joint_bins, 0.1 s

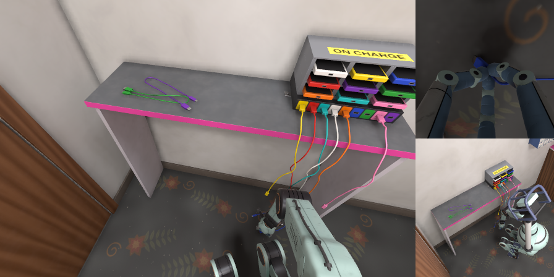R joints 25 109 52 43 9 43, 300 -209 38, -1 0 -100, -34 -94 0, 0, tips 0 -2 143, 9 7 148, -4 9 146. Torso joints 10. Base. Head -15 50. Camera 98 190 1253, 62 -17 -77, -26 -97 0

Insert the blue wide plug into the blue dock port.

128 128 128 128 128 128 0 128 118 133 128 128 128 128 128 128 128 128 128 128 128 128
